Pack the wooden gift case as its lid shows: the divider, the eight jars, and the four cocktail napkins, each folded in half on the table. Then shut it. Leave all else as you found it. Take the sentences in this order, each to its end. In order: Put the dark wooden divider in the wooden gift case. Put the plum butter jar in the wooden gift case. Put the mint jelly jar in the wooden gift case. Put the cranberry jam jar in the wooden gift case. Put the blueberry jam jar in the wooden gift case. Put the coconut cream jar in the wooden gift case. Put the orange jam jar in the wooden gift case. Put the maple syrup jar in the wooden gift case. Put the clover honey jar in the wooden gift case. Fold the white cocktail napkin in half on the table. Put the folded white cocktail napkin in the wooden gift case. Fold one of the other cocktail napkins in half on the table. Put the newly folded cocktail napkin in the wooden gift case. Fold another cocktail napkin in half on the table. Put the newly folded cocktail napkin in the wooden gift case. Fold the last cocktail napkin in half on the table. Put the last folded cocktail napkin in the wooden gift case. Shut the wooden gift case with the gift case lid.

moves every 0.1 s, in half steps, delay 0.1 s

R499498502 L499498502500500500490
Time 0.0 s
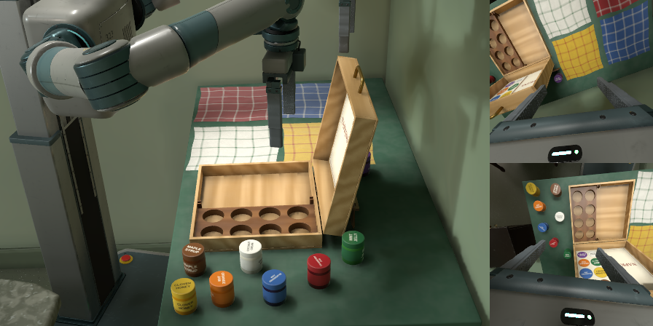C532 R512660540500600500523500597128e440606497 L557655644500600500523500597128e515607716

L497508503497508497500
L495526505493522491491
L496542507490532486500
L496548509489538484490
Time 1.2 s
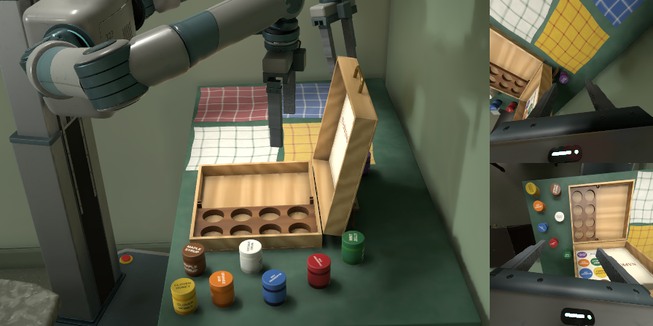C532 R512660541500600500523500597128e440606497 L556676646517596480571502570070e514623737

L493550498488540487500
L492552486487540491492
L493554475486540494500
L491556469484540496492
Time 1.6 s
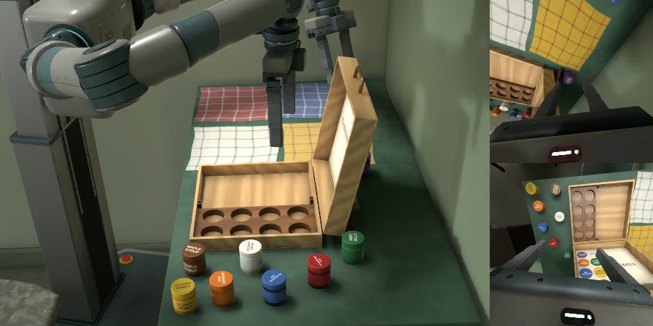C532 R512660541500600500523500597128e440607497 L555685645518593468586501550054e511630744

L491556469484538496500
L491556469484538496492
R496498501 L489554470484538494500
L489554470484540494492
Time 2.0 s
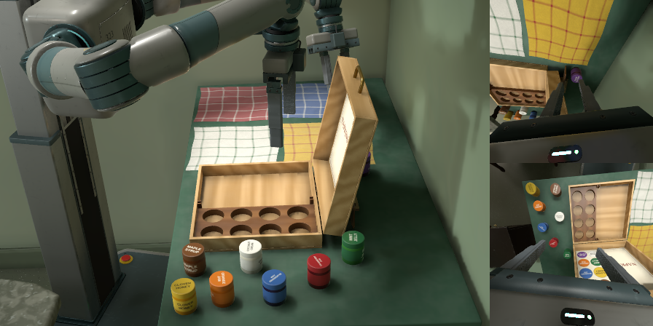C532 R512660541500600500523500597128e440606497 L554695639511589457596502528038e511640746

L489554470486540494500
L489556470486540496500
L491544475489530497500e502538485
hold
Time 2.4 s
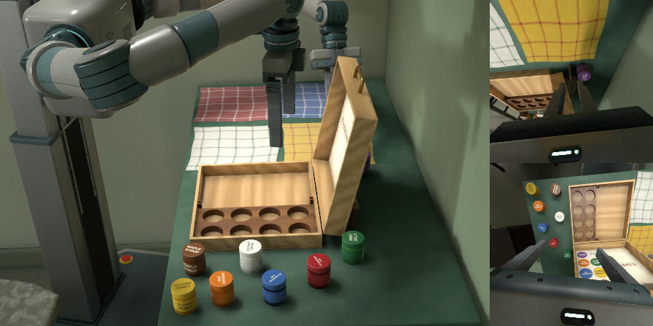C532 R512660541500600500523500597128e440607497 L552705634502585448600501504030e511649745

L496506495496506499500
hold
L498498501499500498500
hold
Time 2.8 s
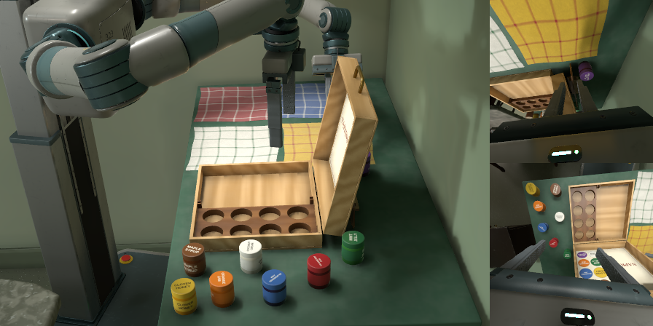C532 R512660541500600500523500597128e440606497 L552707633499584445600500499030e511652744

hold
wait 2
L496496501
hold
L496496501
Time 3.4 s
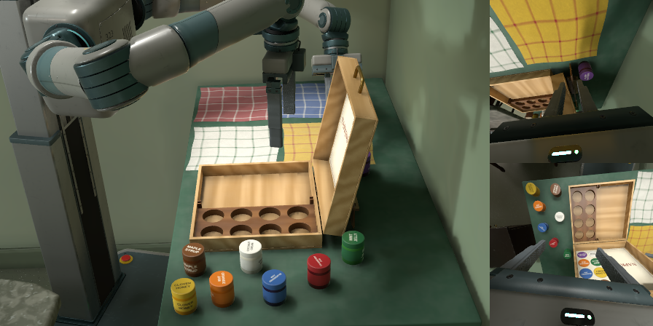C532 R512660541500600500523500597128e440606497 L552707632500584445600500500030e511652744

hold
hold
L497522488500500500493
L497546474500500500486
L498566463
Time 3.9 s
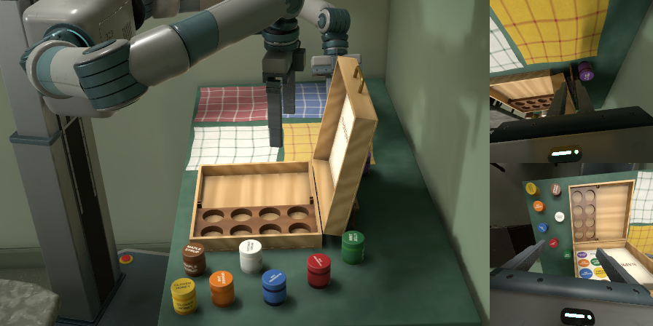C532 R512660541500600500523500597128e440606497 L552709632500584445600500500016e511652744

L499568461
L499560465
L496550470
L497540476
